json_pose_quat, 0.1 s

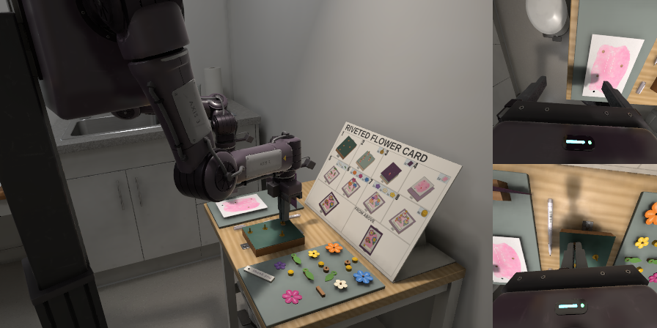R 458 -97 53, 0 0 -100, -14 -99 0, 3. L 452 173 71, 0 0 -100, -31 -95 0, 110. Base. Camera -127 -729 567, 55 75 -37, 79 -61 -6
{"right": {"position": [0.458, -0.097, 0.053], "rotation": [0.001, 0.997, -0.072, -0.002], "gripper": 0.003}, "left": {"position": [0.452, 0.173, 0.071], "rotation": [0.002, 0.988, -0.157, 0.001], "gripper": 0.110}, "base": [0.000, 0.000, 0.000]}

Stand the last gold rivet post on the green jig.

{"right": {"position": [0.459, -0.098, 0.048], "rotation": [0.002, 0.998, -0.069, 0.001]}}
